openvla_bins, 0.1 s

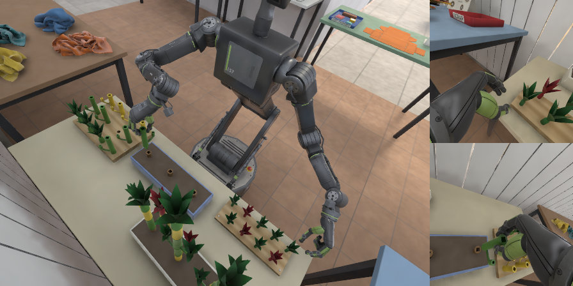R -286 -49 836, -15 61 78, -93 18 -33, 17, tips 15 31 124, 24 63 125, 6 63 125, -10 43 56, -22 42 51. L 353 400 811, -76 56 33, -33 -77 55, 27, tips 15 -25 124, 24 -68 125, 7 -68 125, -10 -40 66, -22 -39 60. Base. Camera 872, 13 -60 -79

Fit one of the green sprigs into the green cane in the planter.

129 131 129 128 130 128 7 128 128 128 128 128 128 128 128 128 128 128 128 128 128 128 125 129 128 128 128 128 73 128 128 128 128 128 128 128 128 128 128 128 128 128 128 128 128 128 128
